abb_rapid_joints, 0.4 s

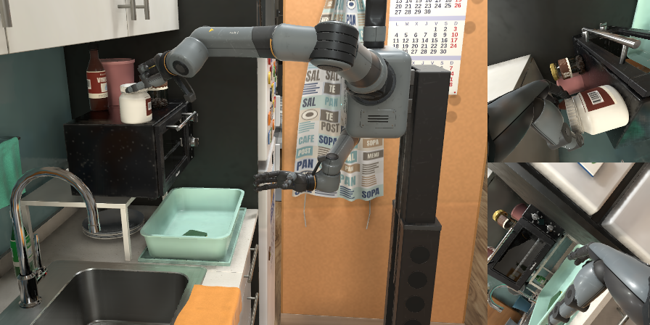R joints -9 45 -67 124 90 54 15, 358 -21 139, 60 80 1, 80 -60 -3, 96, tips 17 -13 122, 29 106 123, 6 107 125, -18 108 121. L joints 97 92 -89 104 144 -16 -107, 699 256 507, 92 -3 -39, -2 99 -12, 47, tips 17 -7 124, 28 -99 125, 6 -44 74, -13 -40 67. Torso joints 860. Camera 252 1530 689, 12 -95 -29, -99 -12 -2
T_ROB_R: MoveAbsJ [-8.7,44.8,-67.3,123.6,90.4,54.1,15.1], vmax, fine, tool0;
T_ROB_R: g_MoveTo 96.0;
T_ROB_R: Set_thumb [17.2,-13.2,121.7];
T_ROB_R: Set_index [29.1,106.4,123.3];
T_ROB_R: Set_middle [5.6,107.5,124.7];
T_ROB_R: Set_ring [-18.0,107.5,121.1];
T_ROB_L: MoveAbsJ [97.3,92.2,-88.7,104.2,144.2,-16.0,-106.6], vmax, fine, tool0;
T_ROB_L: g_MoveTo 47.1;
T_ROB_L: Set_thumb [17.1,-7.4,123.7];
T_ROB_L: Set_index [28.3,-98.5,125.2];
T_ROB_L: Set_middle [5.6,-43.5,74.5];
T_ROB_L: Set_ring [-13.1,-40.3,66.6];
Set_torso [860.2];

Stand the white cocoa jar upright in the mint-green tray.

T_ROB_R: MoveAbsJ [-8.7,44.8,-67.3,123.7,90.4,54.1,15.1], vmax, fine, tool0;
T_ROB_R: Set_thumb [17.4,-13.7,121.4];
T_ROB_R: Set_index [28.8,106.9,123.2];
T_ROB_R: Set_middle [5.6,107.8,124.4];
T_ROB_R: Set_ring [-17.9,107.0,120.9];
T_ROB_L: MoveAbsJ [97.4,92.2,-88.8,104.3,144.1,-15.9,-106.5], vmax, fine, tool0;
T_ROB_L: g_MoveTo 24.3;
T_ROB_L: Set_thumb [18.1,-31.8,121.7];
T_ROB_L: Set_index [26.3,-74.6,127.2];
T_ROB_L: Set_middle [5.6,-43.5,71.5];
T_ROB_L: Set_ring [-13.1,-40.3,63.6];
